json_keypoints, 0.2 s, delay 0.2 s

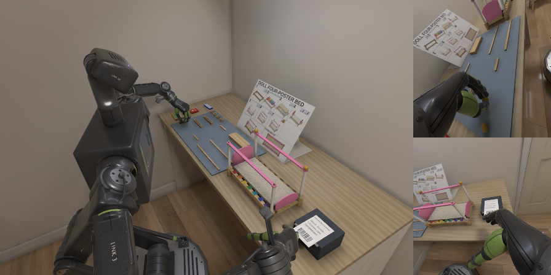R 447 -285 181, -25 71 -66, 97 18 -18, 96, tips 15 -12 123, 21 106 124, 4 106 125, -13 107 122, -28 104 102. L 209 604 57, 3 -2 -100, -88 47 -4, 8, tips 15 -33 124, 24 -54 125, 6 -57 125, -10 -41 62, -21 -40 56. Base. Camera 271 -718 839, 4 82 -57, 99 -10 -7
{"right": {"points": [477.2, -370.2, 260.2, 390.6, -295.9, 191.2, 502.8, -274.6, 170.9], "thumb": [15.0, -12.0, 123.1], "index": [21.1, 105.6, 124.2], "middle": [4.0, 106.3, 125.3], "ring": [-12.5, 106.7, 121.6], "little": [-28.1, 104.4, 102.2]}, "left": {"points": [205.9, 606.1, 177.0, 197.2, 610.1, 56.6, 221.5, 597.1, 57.6], "thumb": [15.2, -32.7, 124.2], "index": [23.9, -53.6, 124.6], "middle": [6.5, -57.1, 125.0], "ring": [-10.0, -41.0, 62.5], "little": [-21.5, -39.6, 56.4]}, "base": [0.0, 0.0, 0.000]}

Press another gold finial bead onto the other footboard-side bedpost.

{"right": {"points": [477.3, -370.7, 259.9, 390.6, -296.4, 191.1, 502.8, -275.0, 170.7]}, "left": {"points": [243.0, 522.1, 212.4, 235.7, 526.2, 92.0, 256.8, 513.0, 92.9], "thumb": [15.2, -34.6, 123.2], "index": [23.8, -53.4, 124.6], "middle": [6.6, -56.3, 124.5], "ring": [-10.1, -41.2, 62.4], "little": [-21.2, -39.6, 56.3]}, "base": [0.0, -0.1, 0.000]}
